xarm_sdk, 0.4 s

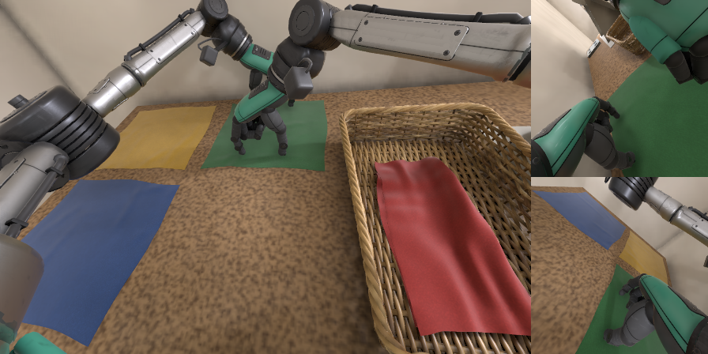R 533 195 819, 0 0 -100, -18 98 0, 46, tips 15 5 124, 15 88 126, 6 43 74, -10 40 66, -22 40 59. L 710 228 819, 14 3 -99, -18 98 0, 45, tips 15 -5 124, 15 -88 125, 6 -43 74, -10 -40 66, -21 -39 59. Base. Head 22 28. Camera 242 34 1096, 59 33 -74, 35 -93 -14
right.set_servo_cartesian([533.3, 195.2, 818.5, -179.8, -0.3, -169.8])
right.set_gripper_position(404)
right.move_thumb(15.1, 5.2, 124.4)
right.move_index(15.2, 88.3, 125.8)
right.move_middle(6.2, 43.3, 74.1)
right.move_ring(-9.8, 40.3, 65.9)
right.move_little(-21.7, 39.5, 59.1)
left.set_servo_cartesian([709.8, 227.6, 819.0, 180.0, 8.4, -169.6])
left.set_gripper_position(400)
left.move_thumb(15.0, -5.4, 124.1)
left.move_index(15.0, -88.0, 125.2)
left.move_middle(6.5, -43.2, 74.1)
left.move_ring(-9.8, -39.9, 65.8)
left.move_little(-21.0, -39.5, 59.0)
base.move(0.0, 0.0, 0.0)
head.move(22.1, 28.0)

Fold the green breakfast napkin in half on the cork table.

right.set_servo_cartesian([533.4, 194.8, 812.6, -179.8, -0.3, -169.8])
right.set_gripper_position(382)
right.move_thumb(15.1, 8.2, 124.4)
right.move_index(15.2, 86.2, 125.7)
right.move_middle(6.1, 43.3, 73.8)
right.move_ring(-9.9, 40.8, 65.1)
right.move_little(-21.3, 39.6, 58.5)
left.set_servo_cartesian([709.3, 227.9, 812.8, 179.9, 8.4, -169.6])
left.set_gripper_position(405)
left.move_thumb(14.8, -5.0, 124.1)
left.move_index(15.1, -88.2, 125.2)
left.move_middle(5.7, -43.1, 74.5)
left.move_ring(-9.8, -39.8, 65.8)
left.move_little(-21.0, -39.7, 59.0)
base.move(0.2, 0.1, 0.0)
